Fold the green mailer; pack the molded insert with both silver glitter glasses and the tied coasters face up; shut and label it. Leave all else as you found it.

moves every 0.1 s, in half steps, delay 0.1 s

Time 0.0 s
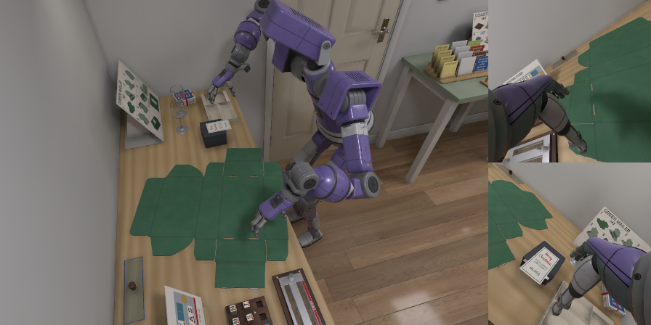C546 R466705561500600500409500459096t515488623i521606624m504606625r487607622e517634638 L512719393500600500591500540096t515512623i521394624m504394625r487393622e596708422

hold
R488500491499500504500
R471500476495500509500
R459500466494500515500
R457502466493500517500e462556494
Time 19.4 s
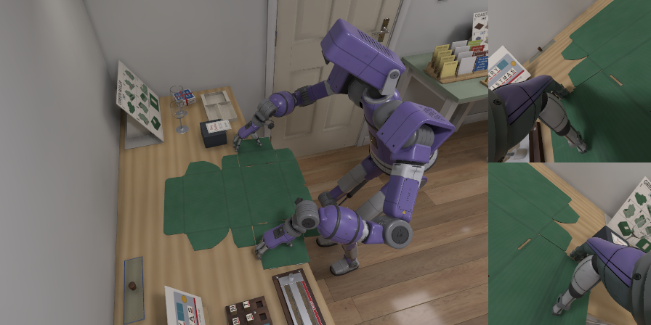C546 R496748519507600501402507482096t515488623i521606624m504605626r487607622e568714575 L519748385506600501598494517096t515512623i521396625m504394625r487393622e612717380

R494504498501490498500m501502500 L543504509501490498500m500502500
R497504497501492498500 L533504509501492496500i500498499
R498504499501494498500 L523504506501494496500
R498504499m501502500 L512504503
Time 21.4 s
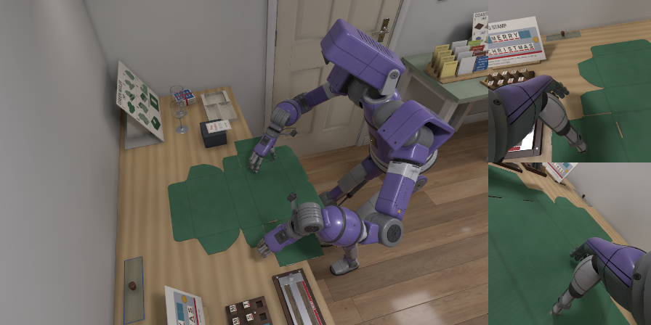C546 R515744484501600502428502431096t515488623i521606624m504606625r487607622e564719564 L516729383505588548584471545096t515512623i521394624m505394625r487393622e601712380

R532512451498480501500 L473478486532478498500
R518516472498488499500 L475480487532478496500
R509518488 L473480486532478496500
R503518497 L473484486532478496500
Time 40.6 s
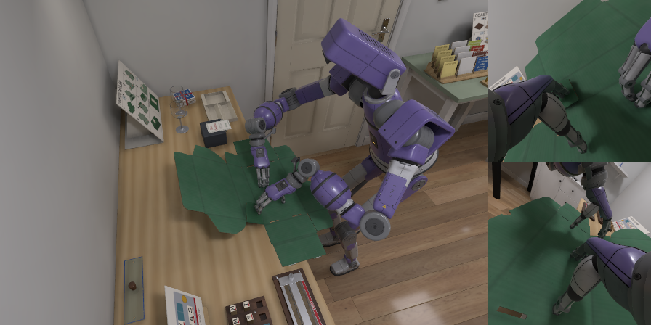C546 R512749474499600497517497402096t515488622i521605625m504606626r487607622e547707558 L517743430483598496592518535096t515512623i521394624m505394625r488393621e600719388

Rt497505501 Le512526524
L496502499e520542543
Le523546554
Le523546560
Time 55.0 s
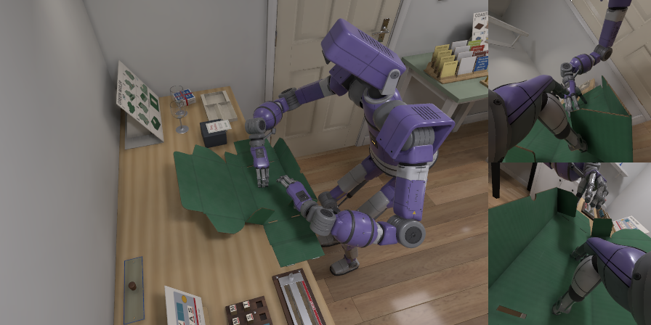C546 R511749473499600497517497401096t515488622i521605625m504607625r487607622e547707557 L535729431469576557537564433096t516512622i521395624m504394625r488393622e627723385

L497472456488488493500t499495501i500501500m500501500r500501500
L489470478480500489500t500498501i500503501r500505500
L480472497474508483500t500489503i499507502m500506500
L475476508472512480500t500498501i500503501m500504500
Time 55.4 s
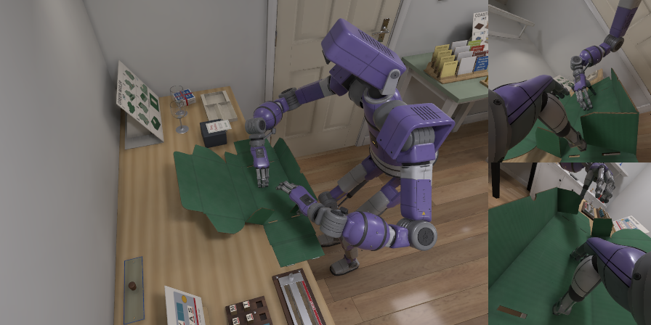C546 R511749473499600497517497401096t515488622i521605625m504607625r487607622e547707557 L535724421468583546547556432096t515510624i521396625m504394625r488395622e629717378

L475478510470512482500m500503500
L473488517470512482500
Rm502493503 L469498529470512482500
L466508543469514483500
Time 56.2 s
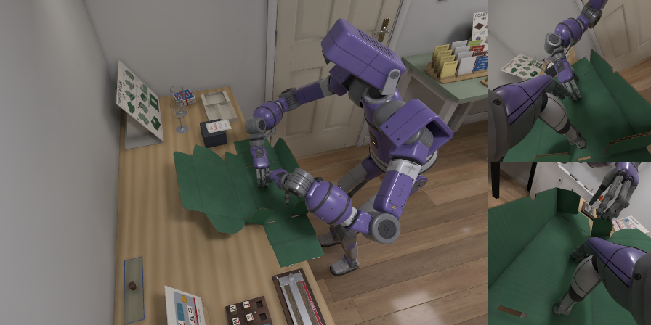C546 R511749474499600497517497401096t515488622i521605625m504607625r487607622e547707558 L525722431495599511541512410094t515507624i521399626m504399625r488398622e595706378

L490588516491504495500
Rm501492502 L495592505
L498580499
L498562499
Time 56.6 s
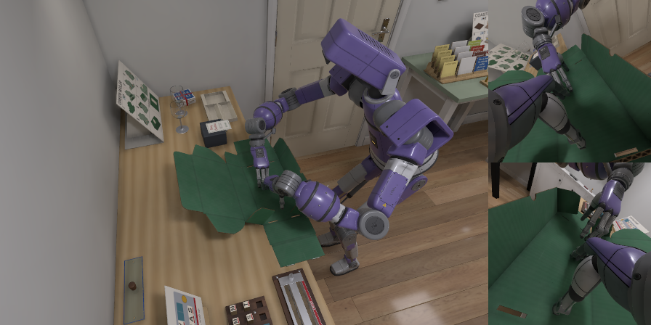C546 R511749473499600497517497401096t515488622i521605625m504607625r487607622e547707558 L522740436501600501538500407094t515508624i521399626m504399625r488398622e593711384

L498544499
L498530499
L499532498
L501534496
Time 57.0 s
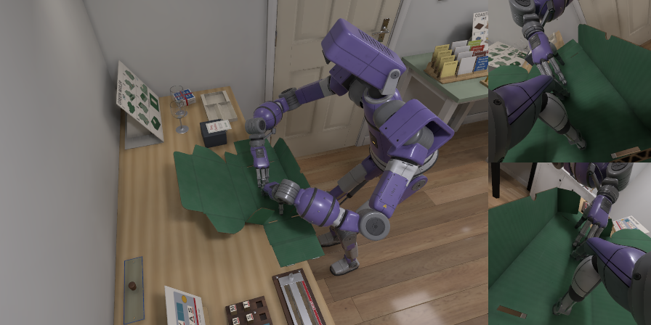C546 R511749473499600497517497401096t515488622i521605625m504607625r487607622e547707557 L522748436499600502538502407094t515508624i521399626m504400624r488398622e595714385

Rm502492503
Lm499498502
Rt499504501m503492503 Lt500497500i500499499m499497502
Lt500497501
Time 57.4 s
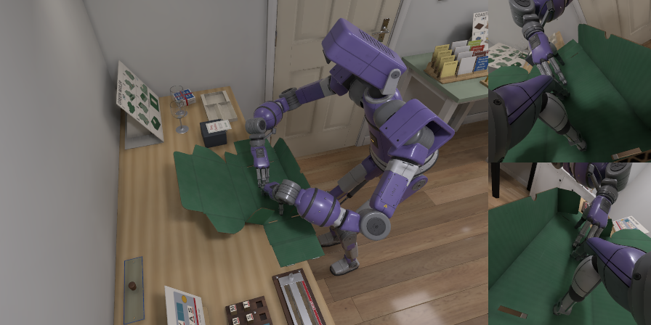C546 R511749474499600497517497401096t514488622i521605625m503607625r487607622e547707557 L522748436498600502538503407095t515510624i521399626m505400624r488398622e595714385

Lt500496501m499497503
Rm503492502 Lm499496503
Lt500496501
Rm503492502 Lt500496501i500500501m498496502
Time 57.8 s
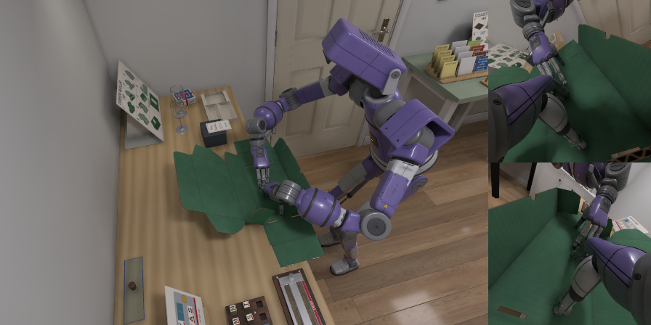C546 R511749473499600497517497401096t514488622i521605625m503607625r487607622e547707557 L522748436498600502538503407095t515509624i521398625m505400625r488398622e595714385

Lt500495501
R503516505507500496500
R500484506507504496500 Lm498495501
R497460510507512498500t500503500
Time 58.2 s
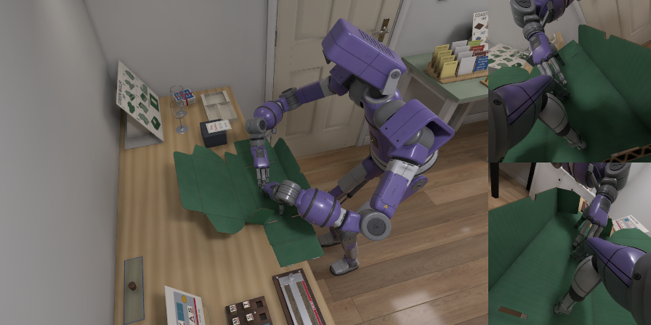C546 R511749474499600497516497401096t514489622i521605625m503607625r487607622e547707558 L522748436498600503538503407095t515509624i521398626m505400625r488398622e595714385

R488452515504522499500t501498500m501498500 Lt500494502
R486466521502530499500t502496501m498505499 L501534498m497495502
R486480523502536499500m498507498 Lm497495502
R485488525500538500500 Lm497494502
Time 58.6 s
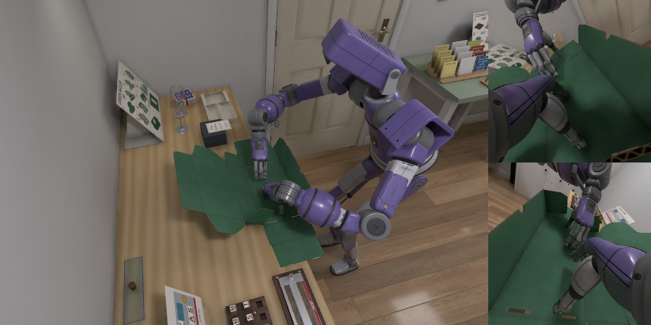C546 R510740478500600500498500400096t515488623i521605625m505602627r487607622e547704562 L522748436498600503537503407095t516509624i521398626m505400625r488398622e595714385

R483490524500538500500 Lt499496501i500498499m498496501
R485490527500538500500 Lt499494501i500501500m499499500
R485490525500538500500 Lt500490502i500503501m499501500
R485490527501538498500 Lt500489502m499501500
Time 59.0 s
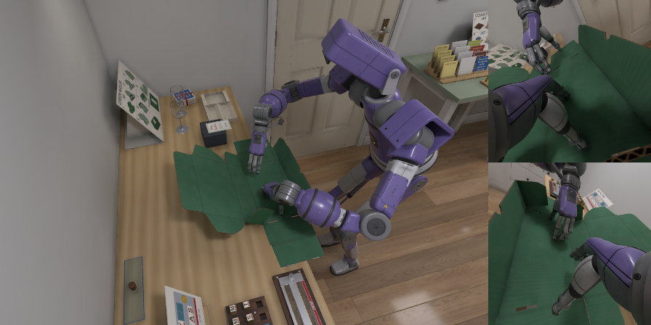C546 R508737482500600500474500404096t515488623i521605625m504606625r487607622e550703568 L522748436498600503537503407094t515509624i521401626m505400625r488398622e595714385

R485492525501536498500 Lt500490502
R485490525502538501500 Lt499492502i500499500m499500501
R485490525502538501500 Lt499493502
R486490523500538500500 Lt499494502i500499500
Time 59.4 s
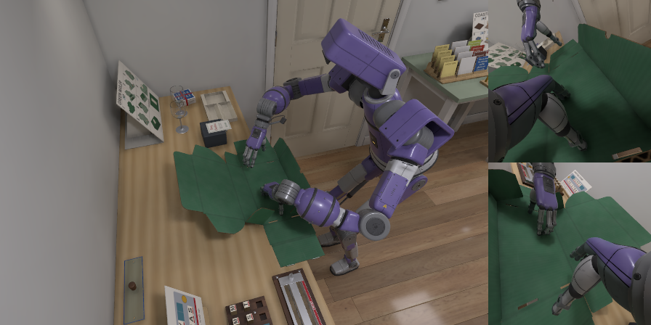C546 R505734489500600501445501417096t515488623i521605625m504606625r487607622e553702572 L521748436498600502537502407094t516510624i521401626m505400624r488398622e595714385

R484490523499538498500 Lt499495501i500498499m499499501
R482490522499538496500
R480494520498536493500 Lm499499502
R478496513494534492500
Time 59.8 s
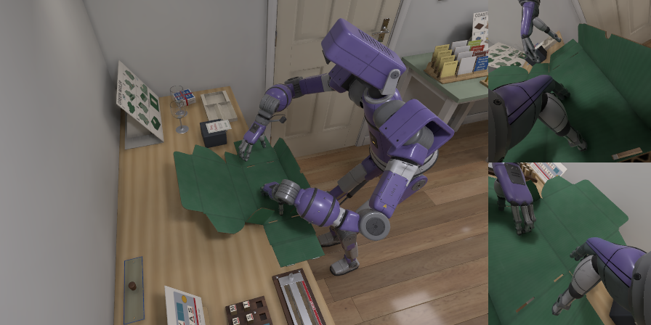C546 R503732493502600500426501432096t515488623i521605625m504606625r487607622e554701574 L521749436499600502538502407095t516510624i521400626m505400623r488398622e595714385

R477498510492534490500 Lt499496501
R473500509491534487500
R473498509489534487500
R475500508489534487500e495500495
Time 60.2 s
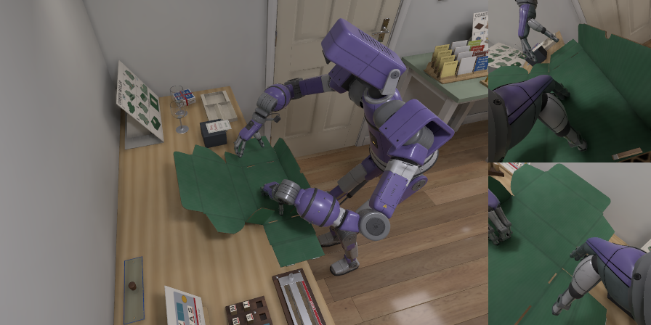C546 R498731496509599491411504455096t515488623i521605625m504606625r487607622e554702573 L521748436498600502538502407095t516510624i521400626m505401624r488398622e595714385

R475500508489534487500
R473500509489534487500
R475498510489534487500
R475500508491534487500
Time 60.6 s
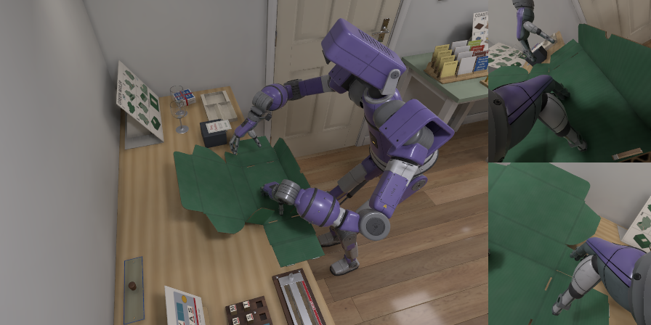C546 R494730498515597480403511479096t515488623i521605625m504606625r487607622e553703571 L521748436498600502538502407096t516510623i521399626m505401624r488398622e595714385

R475500508491534487500 Lt499496501
R475500508489534487500
R475500508489534487500
R480500507492528490500
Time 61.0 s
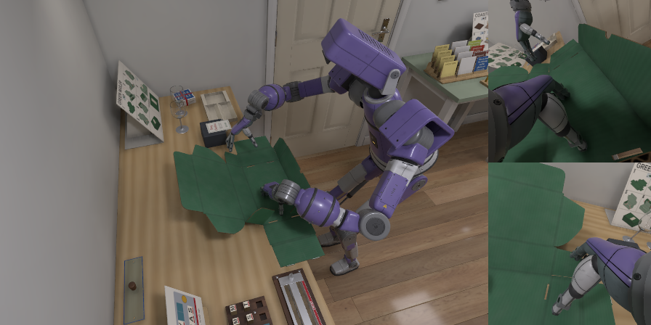C546 R489730499518593468402519502096t515488623i521605625m504606625r487607622e552704569 L521748436498600502538502407096t516510623i521399625m505401624r488398622e595714385

hold
R494500500
R496502499500500500500
hold
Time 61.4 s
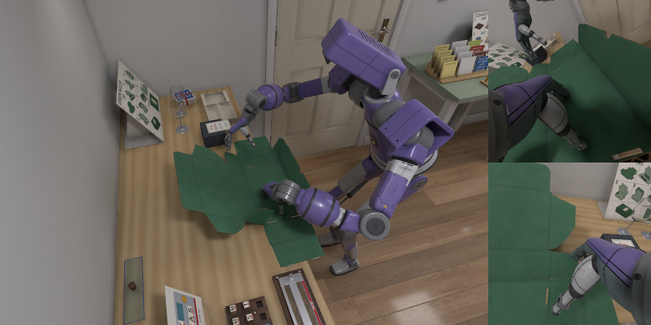C546 R487729500518592464403523511096t515488623i521605625m504606625r487607622e551704567 L521748436498600502538502407096t516510623i521399625m505401624r488398622e595714385

R494502500499506498500
R484500504494520492500
R477500508490530489500
R477500510491534487500
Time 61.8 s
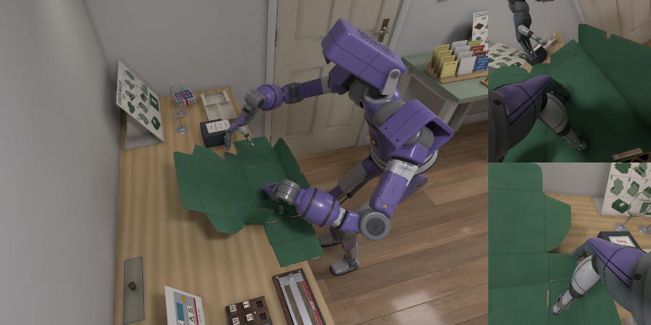C546 R486729500517590461405525517096t515488623i521605625m504606625r487607622e551705567 L521748436498600502538502407096t516510623i521399625m505401624r488398622e595714385

R477500508489534487500
R477500508489534487500
R476506506491532487500
R475516502492530490500
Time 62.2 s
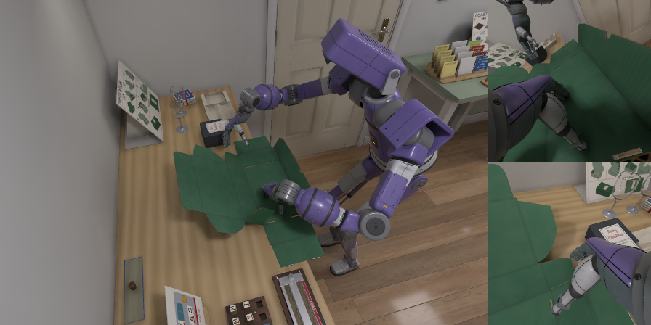C546 R481728502514585449416537539096t515488623i521605625m504606625r487607622e549706564 L521748436498600502538502407096t516510623i521399625m505401624r488398622e595714385

R477532492494522492500
R483546479495514495500
R499546467499506498500
R516530463
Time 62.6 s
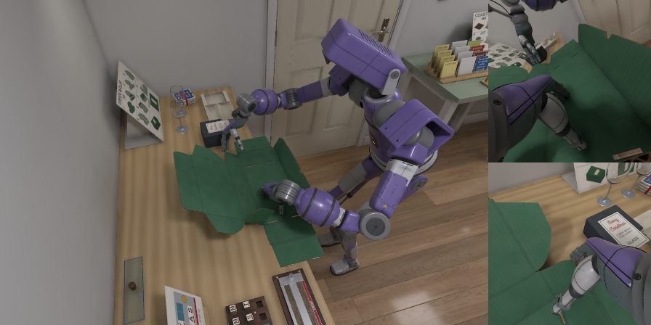C546 R478735499511582443424544548096t515488623i521605625m504606625r487607622e548708559 L521748436498600502538502407096t516510623i521399625m505401624r488398622e595714385

R531506469e508508502
R544486483502496501500
R556478492503490503500i499495502
R564482494509484505500i498491504
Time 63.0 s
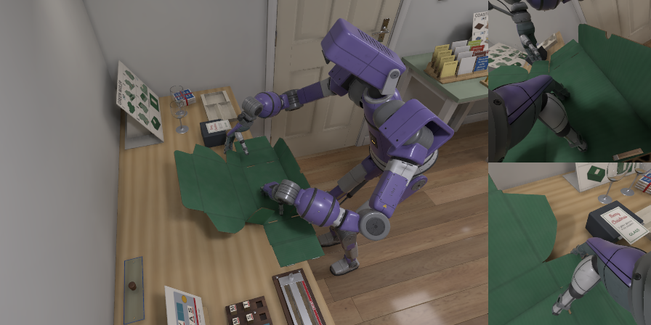C546 R483734496509583444423541549096t515488623i523613621m504607625r487607621e550710559 L521749436498600502537503407096t516511623i521399625m505401624r488398622e595714385

R567490491512478507500i497489504
R564496486516474510500i497487505m499499501
R559504481518470511500i498486506
R549498478519470515500i499492503
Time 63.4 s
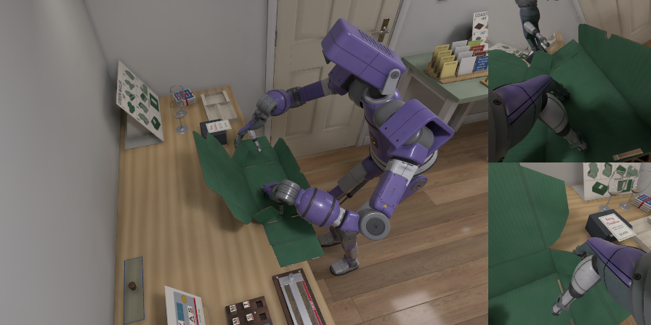C546 R497730495508589455413528540096t515488623i520605625m504606626r487607622e553710565 L521749436498600502538503407096t515511623i521399625m505401624r488398622e595714385

R542502474519472515500
R537504471519472515500i500499501
R530508467518472517500i501500500m501500499
R521510462518472517500i501501500
